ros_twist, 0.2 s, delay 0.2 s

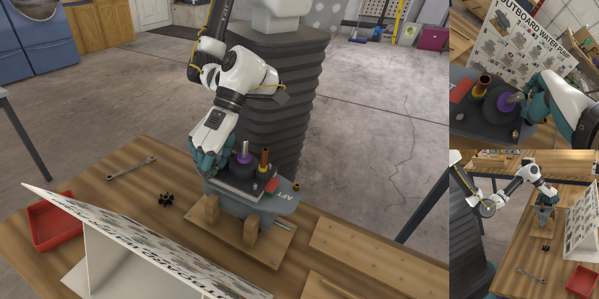R 429 -446 194, 0 0 -100, 46 -89 0, 3, tips 18 34 107, 18 60 109, 6 43 74, -10 40 66, -21 40 59. Base. Camera 797 -609 562, -71 35 -61, 44 90 1

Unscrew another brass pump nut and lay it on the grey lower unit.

twist: {linear: {x: 0.002, y: -0.005, z: 0.000}, angular: {x: 0.01, y: 0.02, z: 1.29}}
gripper: {position: 0.000}
thumb: {thumb_x: 0.006, thumb_y: 0.049, thumb_z: -0.024}
index: {index_x: 0.010, index_y: -0.040, index_z: -0.023}
middle: {middle_x: 0.000, middle_y: 0.000, middle_z: -0.008}
ring: {ring_x: 0.000, ring_y: 0.000, ring_z: -0.008}
little: {little_x: -0.002, little_y: 0.000, little_z: -0.012}
cmd_vel: {linear: {x: 0.000, y: 0.000}, angular: {z: 0.00}}
